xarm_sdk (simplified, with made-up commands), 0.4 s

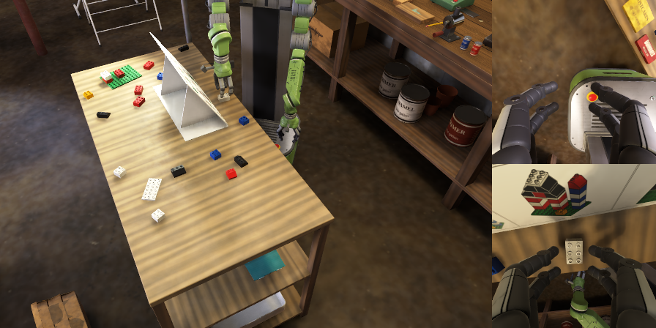R 455 -69 852, 0 0 -100, -83 -56 0, 44, tips 18 -30 147, 18 30 147, -18 30 147, -18 -30 146. L 249 206 442, 0 0 -100, 0 -100 0, 49, tips 18 33 146, 18 -33 146, -18 -33 146, -18 33 146. Base. Camera 1774 402 1865, -66 -19 -73, -26 97 -2
right.set_servo_cartesian([454.9, -68.8, 851.8, -179.9, 0.0, -55.7])
right.set_gripper_position(298)
right.move_thumb(18.5, -30.2, 146.6)
right.move_index(18.4, 30.0, 146.8)
right.move_middle(-18.4, 30.2, 146.8)
right.move_ring(-18.4, -30.1, 146.1)
left.set_servo_cartesian([249.2, 206.3, 441.9, 180.0, 0.1, 0.0])
left.set_gripper_position(332)
left.move_thumb(18.4, 32.6, 146.4)
left.move_index(18.4, -32.6, 146.3)
left.move_middle(-18.4, -32.6, 146.3)
left.move_ring(-18.4, 32.6, 146.3)
base.move(0.0, 0.0, 0.0)

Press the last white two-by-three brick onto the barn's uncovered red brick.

right.set_servo_cartesian([455.4, -70.1, 825.4, -179.9, 0.0, -55.8])
right.move_thumb(18.4, -30.6, 146.2)
right.move_index(18.4, 29.9, 146.9)
right.move_middle(-18.4, 30.2, 146.0)
right.move_ring(-18.4, -30.6, 146.1)
left.set_servo_cartesian([249.2, 206.4, 441.9, 180.1, 0.1, 0.0])
left.set_gripper_position(335)
left.move_thumb(18.4, 32.9, 146.5)
left.move_index(18.4, -33.3, 146.1)
left.move_middle(-18.4, -33.3, 146.1)
left.move_ring(-18.4, 33.3, 146.1)
